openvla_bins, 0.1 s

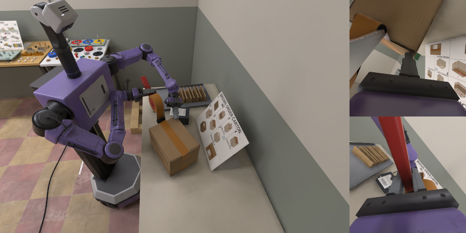R -143 -155 1058, 91 -21 35, 31 -20 -93, 26. L 11 3 1062, 13 96 -23, 89 -1 46, 0. Base. Camera 961, 1 -69 -72

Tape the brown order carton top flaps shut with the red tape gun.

129 131 127 128 129 128 0 128 128 128 128 128 128 0 128 128 128
